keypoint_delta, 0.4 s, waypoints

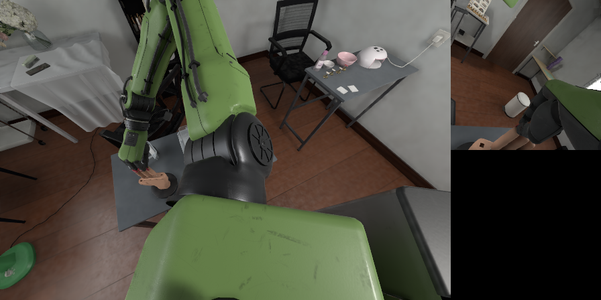R -282 479 204, -17 96 -20, -11 -22 -97, 0, tips 18 40 124, 18 52 126, 6 45 63, -11 43 56. Base. Head -82 60. Camera 1467, 0 87 49, 100 0 0

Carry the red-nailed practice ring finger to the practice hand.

R500502500500499501500499501t504516493i502482492m500500500r500500500 B500500500 E501500
